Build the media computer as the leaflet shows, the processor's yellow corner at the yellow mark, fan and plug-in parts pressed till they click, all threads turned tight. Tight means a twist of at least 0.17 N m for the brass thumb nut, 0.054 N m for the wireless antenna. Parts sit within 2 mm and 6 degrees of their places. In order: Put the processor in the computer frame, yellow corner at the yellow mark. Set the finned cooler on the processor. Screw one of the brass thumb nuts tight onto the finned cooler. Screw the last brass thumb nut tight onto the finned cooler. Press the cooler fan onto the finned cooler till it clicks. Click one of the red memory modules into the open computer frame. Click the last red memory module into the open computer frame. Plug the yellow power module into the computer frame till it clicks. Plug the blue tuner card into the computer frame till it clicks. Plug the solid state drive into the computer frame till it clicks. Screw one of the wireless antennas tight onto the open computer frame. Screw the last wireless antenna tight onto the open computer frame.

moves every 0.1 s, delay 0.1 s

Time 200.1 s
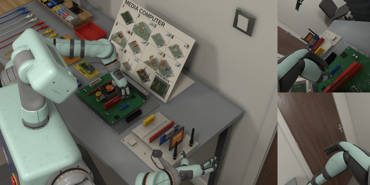C546 R548762437535534587594489467080t513490603i518589604m503590605e477799362 L487808544505600498432505573011t512472604i518449605m503449605e400751551

L535493464497500491500
L536493464497499491500
L536493464497499491500
L535494464497499491500
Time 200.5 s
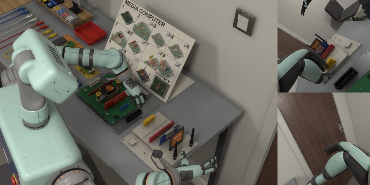C546 R548762437535535587594489467080t513490603i518589604m503590605e477799362 L501806530516599494433515572013t512473604i518448605m503448605e408758549

L535496465497499491500
L534498466497499491500i500499500m500499500
L531503468497500491500
L527509472497500493500
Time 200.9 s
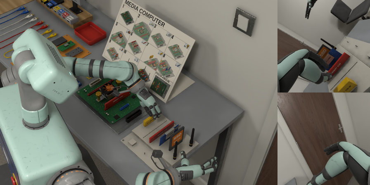C546 R548762437535534587594489467080t513490603i518589604m503590605e476799362 L517804515528595490435527571013t512473604i518448605m503448605e419766544

L518514482498499495500
L508515491
L501509496
L499502499
